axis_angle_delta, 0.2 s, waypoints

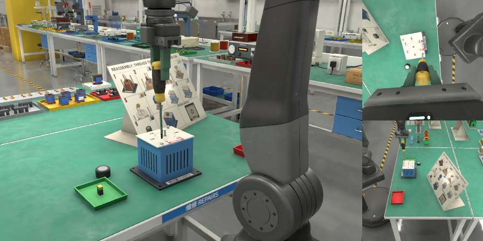R 355 -248 302, 0 0 -100, -77 64 0, 31. Base. Camera 86 553 469, 25 -91 -32, -96 -26 1

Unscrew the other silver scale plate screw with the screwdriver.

position: 0.0 0.0 -0.7; rotation: 0.00 0.00 -1.00 12.7; gripper: 2.1
base: 0.0 0.0 0.0
